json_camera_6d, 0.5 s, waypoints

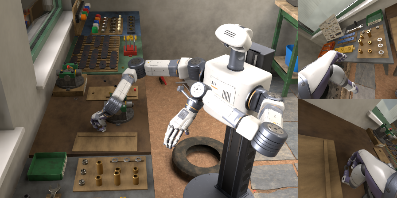R -271 168 1800, -1 85 52, -80 -32 51, 6, tips 18 31 107, 18 61 108, 6 43 74, -10 41 66, -21 39 60. L 117 163 1387, -1 85 53, 79 -32 53, 96, tips 15 12 123, 21 -106 124, 4 -106 125, -13 -107 122, -28 -104 102. Base. Camera 1085, 1 -85 -52
{"right": {"position": [-0.271, 0.168, 1.800], "rotation": [-0.604, 0.411, -0.683, -0.797, -0.324, 0.510], "gripper": 0.006, "thumb": [0.018, 0.031, 0.107], "index": [0.018, 0.061, 0.108], "middle": [0.006, 0.043, 0.074], "ring": [-0.010, 0.041, 0.066], "little": [-0.021, 0.039, 0.060]}, "left": {"position": [0.117, 0.163, 1.387], "rotation": [-0.614, -0.418, 0.669, 0.789, -0.318, 0.525], "gripper": 0.096, "thumb": [0.015, 0.012, 0.123], "index": [0.021, -0.106, 0.124], "middle": [0.004, -0.106, 0.125], "ring": [-0.013, -0.107, 0.122], "little": [-0.028, -0.104, 0.102]}, "base": [0.000, 0.000, 0.000]}

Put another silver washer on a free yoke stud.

{"right": {"position": [-0.270, 0.169, 1.800], "rotation": [-0.605, 0.410, -0.682, -0.796, -0.323, 0.512], "gripper": 0.000, "thumb": [0.018, 0.035, 0.104], "index": [0.019, 0.055, 0.105], "middle": [0.007, 0.043, 0.071], "ring": [-0.010, 0.041, 0.063], "little": [-0.020, 0.039, 0.057]}, "left": {"position": [0.117, 0.163, 1.387], "rotation": [-0.614, -0.418, 0.669, 0.789, -0.318, 0.525], "gripper": 0.096, "thumb": [0.015, 0.012, 0.123], "index": [0.021, -0.106, 0.124], "middle": [0.004, -0.106, 0.125], "ring": [-0.013, -0.107, 0.122], "little": [-0.028, -0.104, 0.102]}, "base": [0.000, 0.000, 0.000]}
